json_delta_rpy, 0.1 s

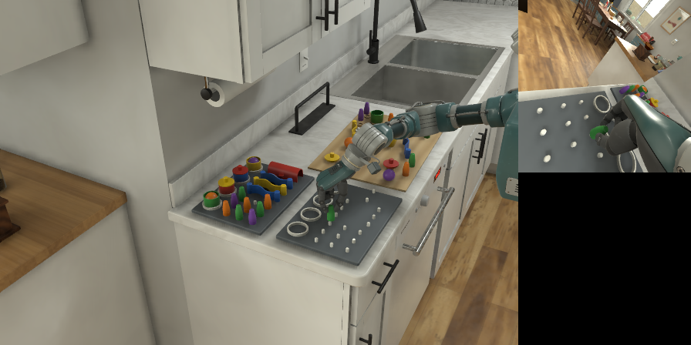R 503 198 76, 1 1 -100, 76 65 1, 5, tips 15 33 124, 16 60 126, 6 45 63, -10 42 56, -22 41 51. Base. Camera -31 1332 955, 48 -71 -52, -84 -53 -5

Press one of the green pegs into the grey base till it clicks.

{"arm": {"grip": 0.00}}
